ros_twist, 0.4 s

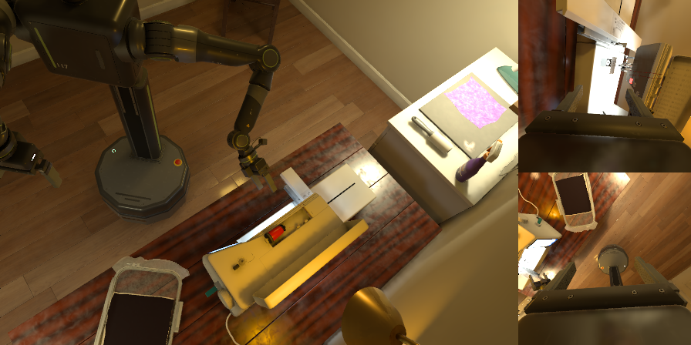R 595 94 638, 0 0 -100, 0 -100 0, 110. L 314 649 206, 48 63 -62, 37 49 79, 80. Camera 873 527 1371, -47 7 -88, -13 98 14

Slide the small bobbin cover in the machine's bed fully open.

right_twist: {linear: {x: 0.000, y: 0.000, z: 0.000}, angular: {x: 0.00, y: 0.00, z: 0.00}}
right_gripper: {position: 0.110}
left_twist: {linear: {x: -0.003, y: -0.010, z: 0.005}, angular: {x: 0.00, y: 0.00, z: 0.00}}
left_gripper: {position: 0.080}
